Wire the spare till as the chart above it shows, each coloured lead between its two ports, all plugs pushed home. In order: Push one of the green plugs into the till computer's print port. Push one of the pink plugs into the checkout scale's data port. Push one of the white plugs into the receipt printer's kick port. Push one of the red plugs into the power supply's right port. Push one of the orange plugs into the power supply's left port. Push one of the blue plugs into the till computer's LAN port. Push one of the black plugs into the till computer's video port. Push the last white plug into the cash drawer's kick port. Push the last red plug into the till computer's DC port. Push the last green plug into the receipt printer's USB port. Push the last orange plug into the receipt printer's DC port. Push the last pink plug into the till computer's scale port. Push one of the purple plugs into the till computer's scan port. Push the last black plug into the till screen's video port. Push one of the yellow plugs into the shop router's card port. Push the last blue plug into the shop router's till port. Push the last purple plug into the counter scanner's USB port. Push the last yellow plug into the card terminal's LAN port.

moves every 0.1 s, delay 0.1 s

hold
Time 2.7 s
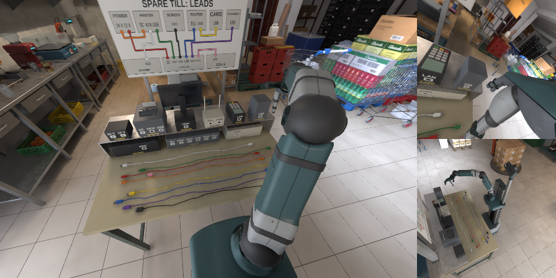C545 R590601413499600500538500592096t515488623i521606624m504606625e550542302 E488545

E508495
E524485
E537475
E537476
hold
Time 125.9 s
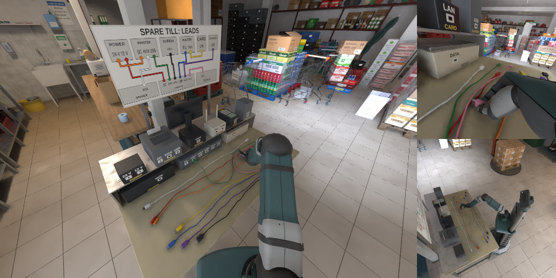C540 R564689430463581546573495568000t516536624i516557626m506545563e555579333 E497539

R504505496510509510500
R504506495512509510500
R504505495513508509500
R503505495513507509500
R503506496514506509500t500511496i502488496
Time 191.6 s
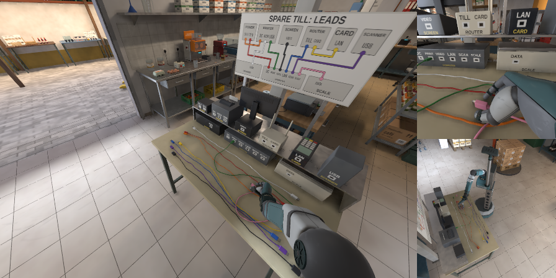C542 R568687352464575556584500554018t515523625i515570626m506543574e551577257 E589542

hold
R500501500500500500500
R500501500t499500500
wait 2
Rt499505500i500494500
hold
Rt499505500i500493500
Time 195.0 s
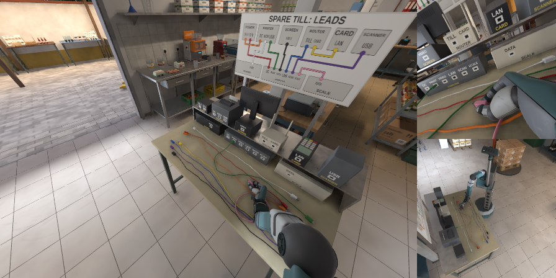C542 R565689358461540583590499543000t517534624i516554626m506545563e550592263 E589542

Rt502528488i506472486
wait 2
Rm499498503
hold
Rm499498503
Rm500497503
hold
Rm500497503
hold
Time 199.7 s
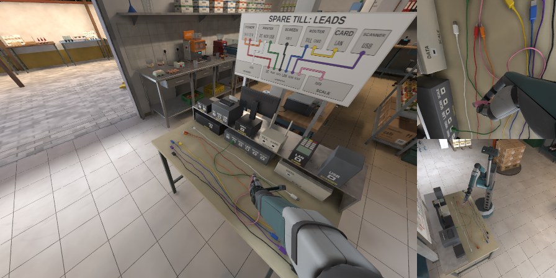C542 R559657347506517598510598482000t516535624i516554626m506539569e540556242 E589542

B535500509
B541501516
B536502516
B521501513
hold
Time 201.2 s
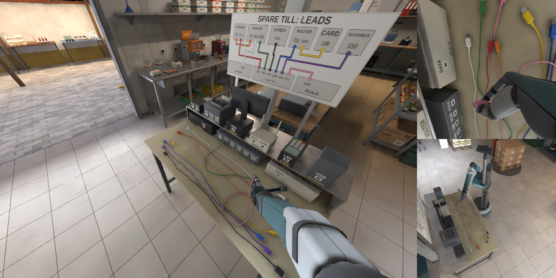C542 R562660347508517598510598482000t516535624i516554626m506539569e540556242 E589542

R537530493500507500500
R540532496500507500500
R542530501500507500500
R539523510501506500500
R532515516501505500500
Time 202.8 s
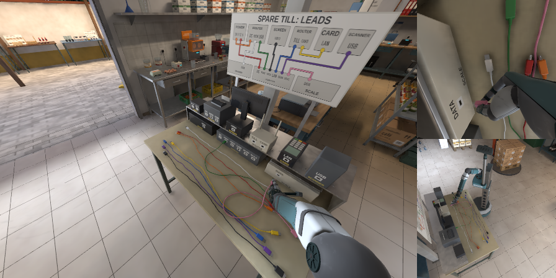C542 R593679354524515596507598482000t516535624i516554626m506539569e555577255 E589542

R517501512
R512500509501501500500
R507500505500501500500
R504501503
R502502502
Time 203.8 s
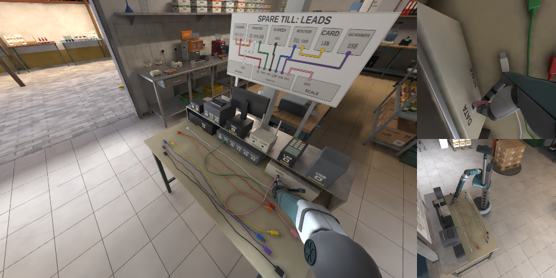C542 R601681360527513595508598484000t516535624i516554626m506539569e559583257 E589542

R499496503
R499495502
R500495501
R502496499
R503497498
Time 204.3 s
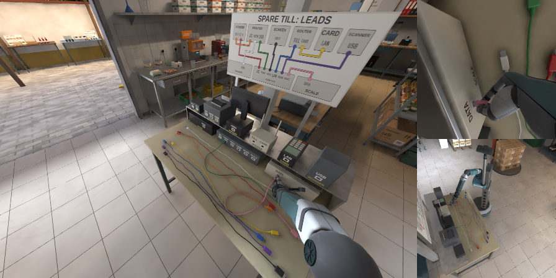C542 R600679360527513595507598484000t516535624i516555626m506539569e558583257 E589542

R504499498
R503501498501501500500
R503502498
R502503500
R501503500
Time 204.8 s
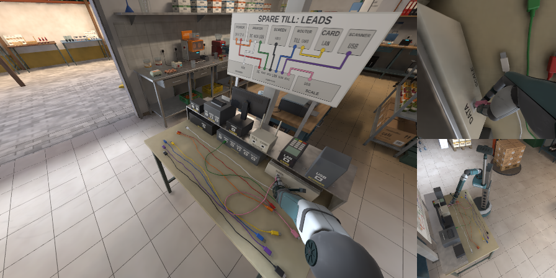C542 R601680360527513595507599485000t516535624i516554626m506539569e559583257 E589542

R501501501500500500500
R501498501
R502498501
R504498502
R504498504
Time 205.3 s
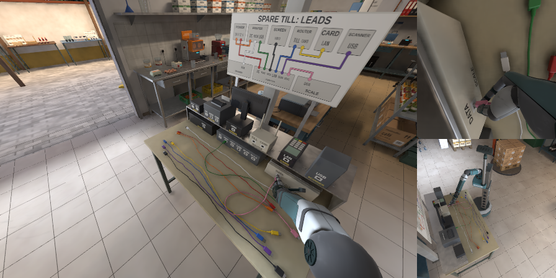C542 R601680360527513595507599484000t515535624i516555626m506539569e559583257 E589542

R504498505
R505499504
hold
R505498503
hold
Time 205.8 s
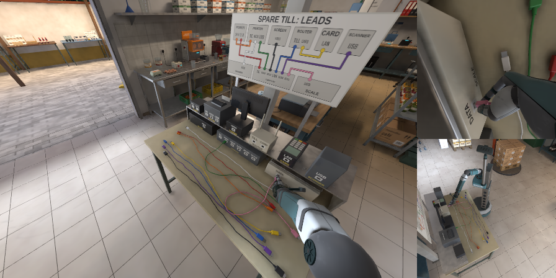C542 R602680361527513595507598484000t514536624i516555626m506539569e559584258 E589542

hold
R501499499
R497500495
R497501496
R499501498
R500502501
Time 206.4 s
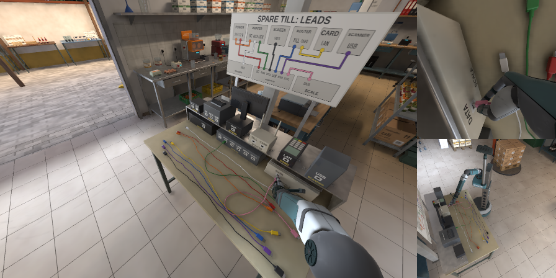C542 R601680360527513595507599485000t515536624i516555626m506539569e558582257 E589542

R501501502
R500500503
R499499503500499500500
R498497503
R499495502
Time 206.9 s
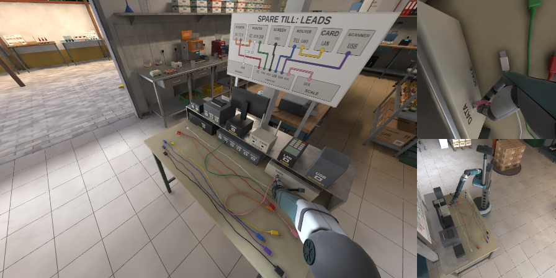C542 R600680361527513596507599485000t515536624i516555626m506539569e558583257 E589542

R501495500500500500500
R503496498
R504497497
R504499497501501500500
R503501498
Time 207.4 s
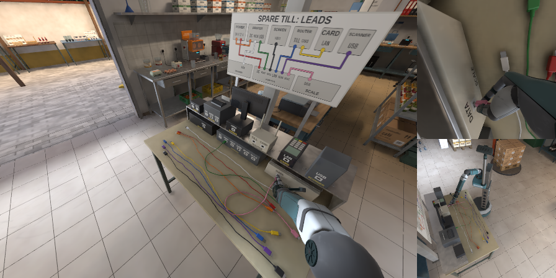C542 R601679360527514595507598484000t516536624i516555626m506539569e558582257 E589542

R503502498
R502503499
R501503501
R501501501500500500500
R501498501
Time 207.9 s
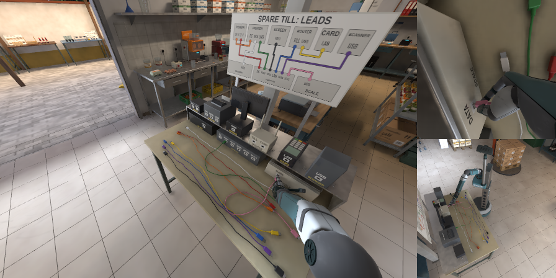C542 R601680360527513595507599485000t515536624i516555626m506539569e559583257 E589542

R502498501
R504498503
R504499504
R505499504
R505498504
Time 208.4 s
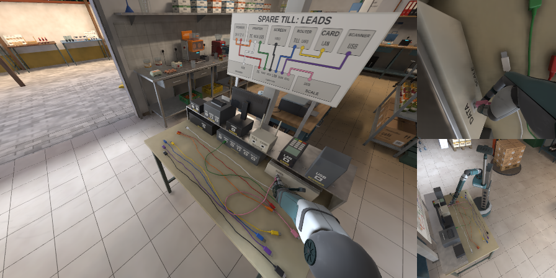C542 R602680361527513595507598484000t514536624i516555626m506539569e559583257 E589542

hold
R505498503
hold
hold
R505498504
R506498505
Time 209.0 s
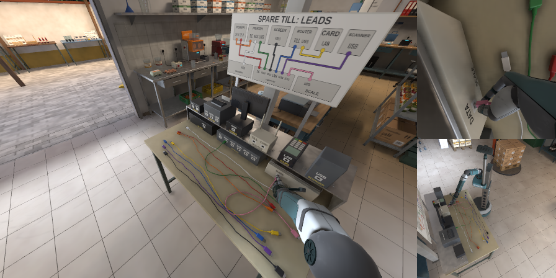C542 R602680361527513595507598484000t514536624i516555626m506539569e559583257 E589542

R507498505
R507498505
hold
hold
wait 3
R505498506
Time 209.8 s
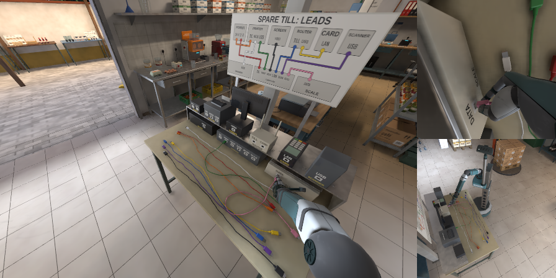C542 R602680361527513595507598484000t513537623i516556626m506539569e559584258 E589542

hold
hold
R500498500
R494498494
R492499492500499500500
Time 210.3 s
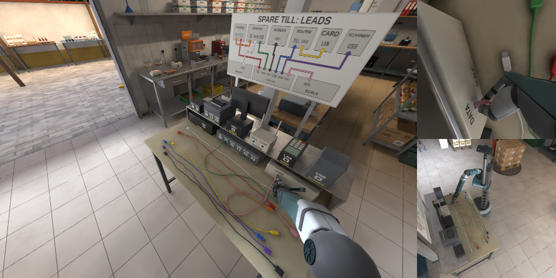C542 R602680361527513595507599485000t514537623i516556626m506539569e559583257 E589542

R491499490
R486500487499498500500
R482501484
R486501487
R495500495500499500500
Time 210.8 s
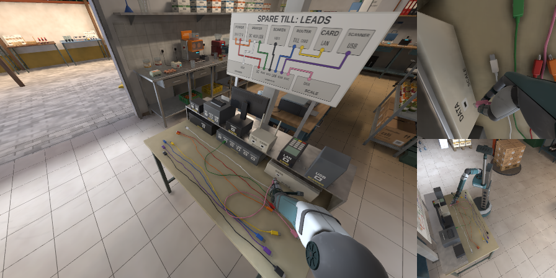C542 R595680355525514596507598484000t514536624i516556626m506539569e556578255 E589542

hold
R500500500500500500500
hold
hold
R501500500
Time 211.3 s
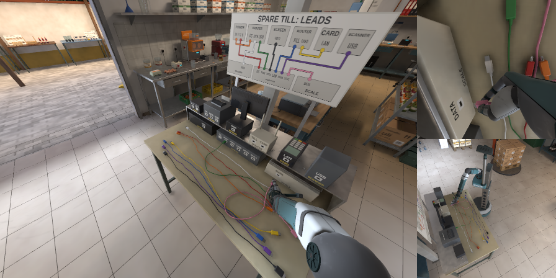C542 R594680353524513596508598484000t514536624i516556626m506539569e556577255 E589542

hold
hold
hold
R494497498500499500500
R488495496500498500500
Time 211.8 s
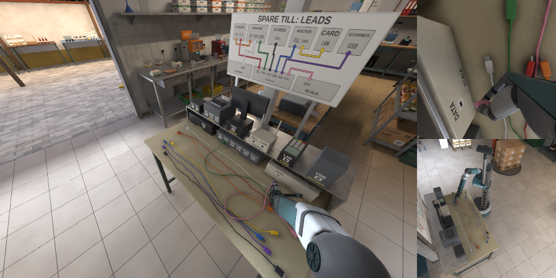C542 R594680353524513596508598484000t514536624i516556626m506539569e556577255 E589542

R481492495500497500500
R476491494500496500500
R470490494498493498500
R465491495495490496500
R466493499493488495500
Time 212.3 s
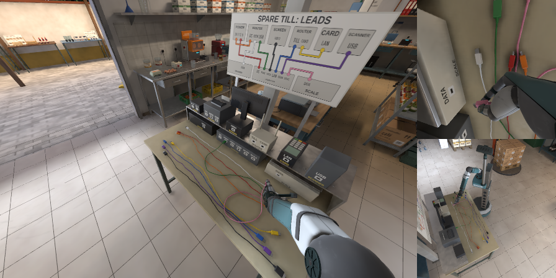C542 R581675351516515598511598483000t514536624i516556626m506539569e551571253 E589542

R470496503492486494500
R474499505491486493500
R477500506491485493500
R479500507491485493500
R479501507491485493500
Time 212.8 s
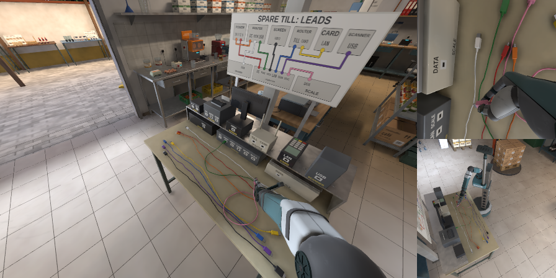C542 R566675352494530595529592473000t514536624i516556626m506539569e545568252 E589542

R479501507492485493500
R480501507492485494500
R480502507492485494500
R480504507492485494500
R481508507492486495500
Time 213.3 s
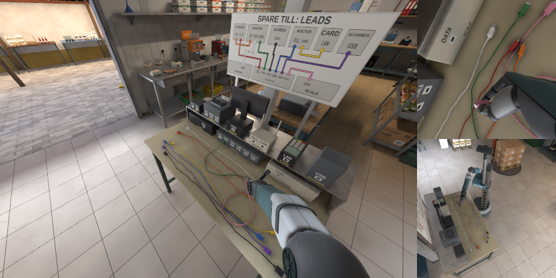C542 R555677356474546585547583470000t514536624i516556626m506539569e542570254 E589542

R483513506493487496500
R489517504496492497500
R495517502499497499500
R499514500
R500511499
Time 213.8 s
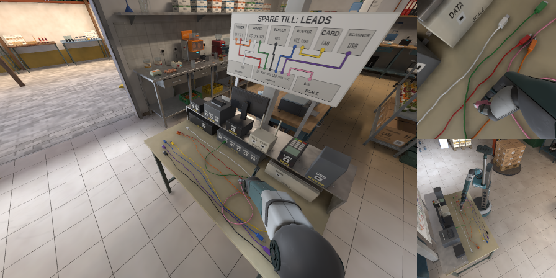C542 R548684358464554576556577471000t514536624i516556626m506539569e540576258 E589542

R500506499
R500502500
hold
hold
R500499499t503520492i504477490m500499501
R500497499t501507498i501492498
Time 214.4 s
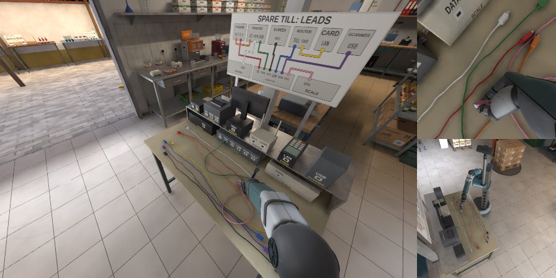C542 R548687358464554576556578471000t514536624i516556626m506539569e540578259 E589542

R500496500t500499500i500501500m500500499
R500496500t500497500i499503500m500501499
R500497500t500495500i499505500
R500497500t501485500i499516498m500501501
R500496500i499516498
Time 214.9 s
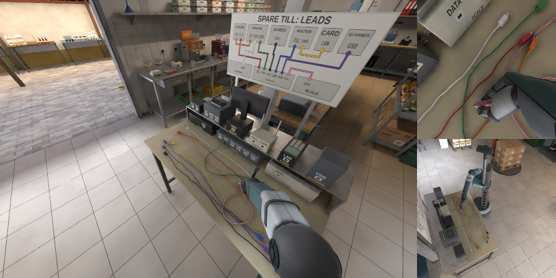C542 R548685358465554576556578471002t514532624i516560627m506539569e540577258 E589542

R501496499t501492500i500509498m500503504
R502495496t501500500i500502500
R503492493m500503504
R505487490501500499500m501501501
R507484489502498498500m500501501
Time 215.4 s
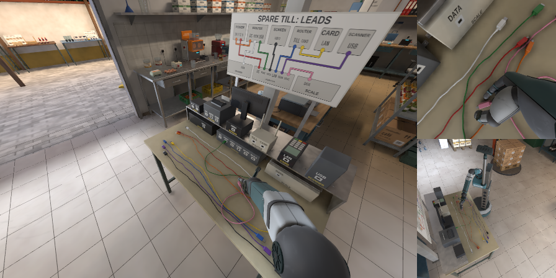C542 R549682356465554576556577471018t515523624i515571625m506542573e540574257 E589542

R507485492505494495500i500499500m500501501
R506487497508490492500
R505489501509488490500
R505491503509488490500
R505492504509488489500
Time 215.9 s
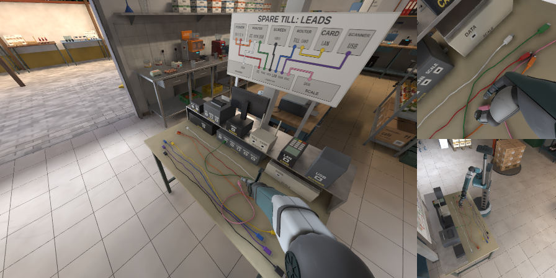C542 R552675354459550577569572490018t515524624i515571625m506543574e541568252 E589542

R504493505509488488500
R504494505509489488500
R503494506509490488500
R503494506509490488500
R503494506509490487500
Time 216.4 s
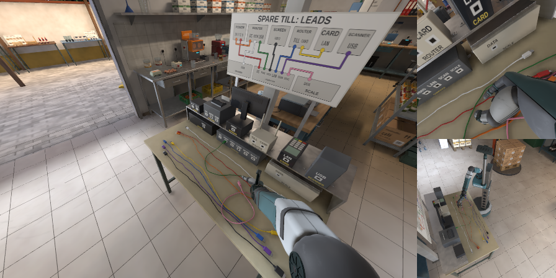C542 R554671357454547575582555516018t515524624i515571625m506543574e543567252 E589542

R503494506509491486500
R503494506509491486500
R503494505508492486500
R503494505508492486500
R503494506508493486500
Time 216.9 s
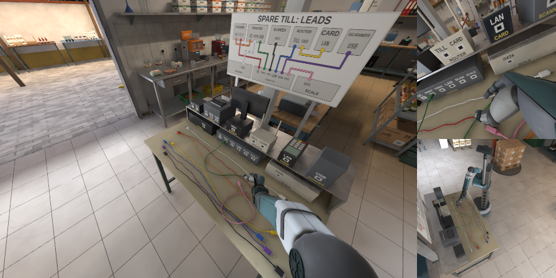C542 R556668360453548575588528537018t515524624i515571625m506543574e544569253 E589542

R502493506508493485500
R502493506508493485500
R502494505508494485500
R502497503505497491500
R500499501502499497500
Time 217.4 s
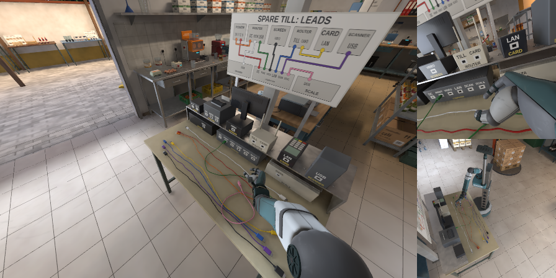C542 R557665363458550576587498550018t515524624i515571625m506543574e545572255 E589542

hold
hold
hold
R495508496500500501500
R488518491501499502500
R484525488501499502500
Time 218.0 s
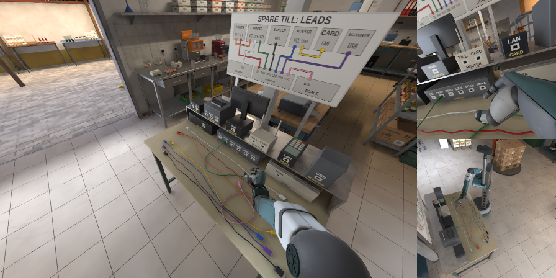C542 R556666362457549576586498550018t515524624i515571625m506543574e544573255 E589542

R483529487500498502500
R486527490500499502500
R490525494
R495521497
R498517499500500500500
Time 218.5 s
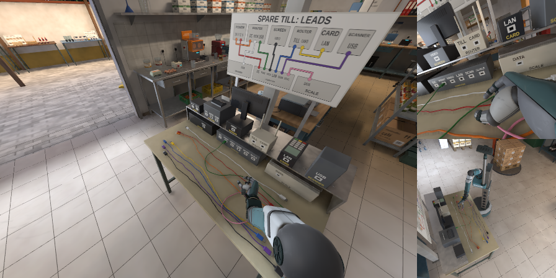C542 R549680357454547575585500552018t515524624i515571625m506543574e543580260 E589542

R499512500
R500509499
R500505499
R501502500
R502500501
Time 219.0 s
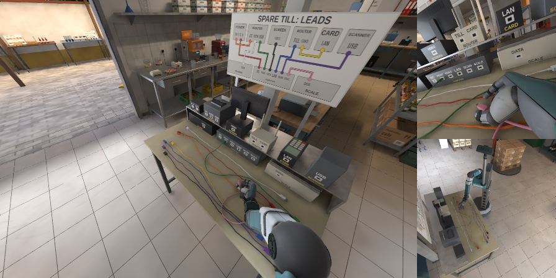C542 R548686357454547575585500552018t515524624i515571625m506543574e543585262 E589542

R505500501500501500500
R506500501
R506500501500501500500
R506499501
R506499501500501500500
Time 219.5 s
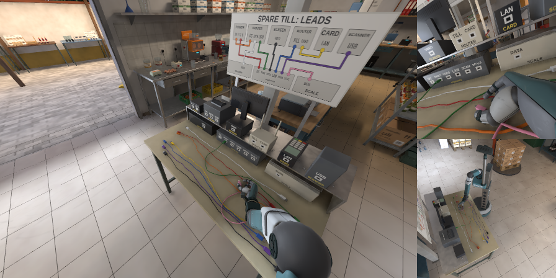C542 R551686357455547576586500551018t515524624i515571625m506543574e544585262 E589542

R505499501
R505500500500501500500
R503500500
R501499500
R500493500
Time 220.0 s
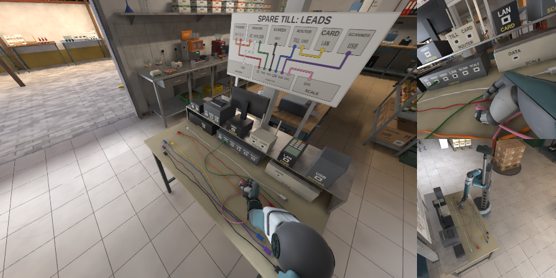C542 R553686358456547576587500550018t515524624i515571625m506543574e545586262 E589542

R500486500
R502478501
R504472503500500499500
R508468506500500498500
R511467509500501498500
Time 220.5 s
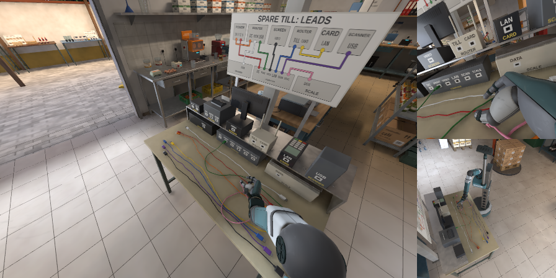C542 R554677359456547576587500550018t515524624i515571625m506543574e545579259 E589542

R511471509499501498500
R509479507
R506488504500500499500
hold
hold
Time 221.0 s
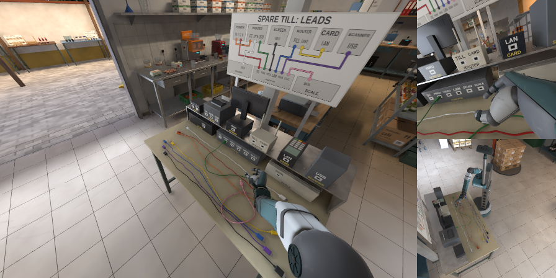C542 R559665362458549577587497549018t515524624i515571625m506543574e545572255 E589542

hold
hold
R496509495495500501500
R492519489490499503500
R489525486486499504500
R488528486485499504500
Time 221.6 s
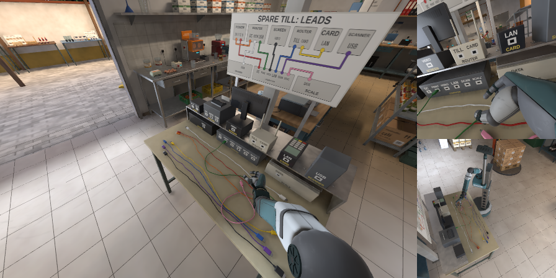C542 R557670359457555571587504549018t515524624i515571625m506543574e545572255 E589542

R489528490488499504500
R491526495491500503500
R494521500
R495516503498499501500
R496513504
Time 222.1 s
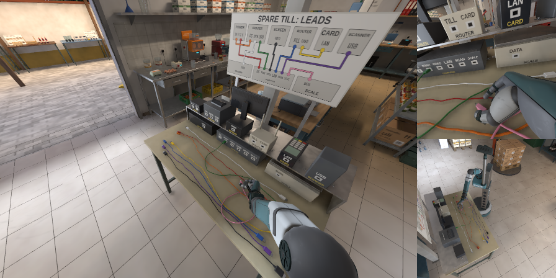C542 R552684356453563561586517548018t515524624i515571625m506543574e544575257 E589542

R497509503
R499505501
R500501500
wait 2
Rt500504500i500495500
hold
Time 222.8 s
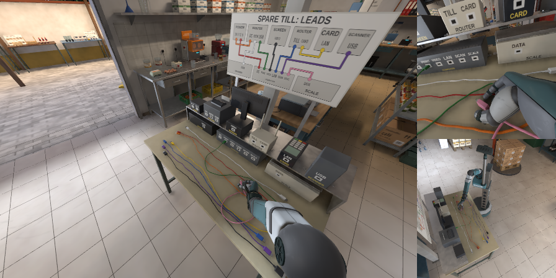C542 R551687357452564561586518549018t515524624i516570625m506543574e543579259 E589542

hold
Rt500503500i500495500
Rt500503500i500495500
Ri500495500
Rt499503500i500495500
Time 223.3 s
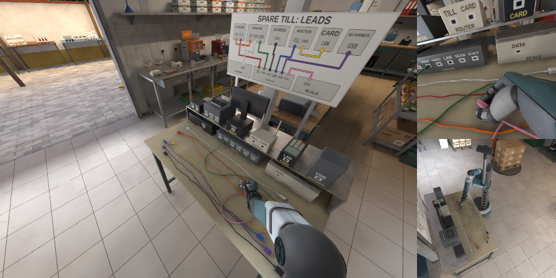C542 R551687357452563561586518549010t516528624i516563626m506543574e543579259 E589542

Rt499503500i500495500
Rt500503500i501495500
Rt500504500i501494500
Rt501500500i500498499
Rt501504499i501494498m500500499
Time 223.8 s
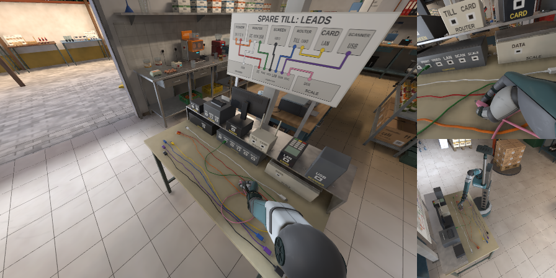C542 R551687357452563561586518549004t515532624i516557626m506543575e543579259 E589542

Rt501509497i501491496m500500497
Rt501512496i502490496
Rm500500497
Ri502490496m500500497
Rm500500497
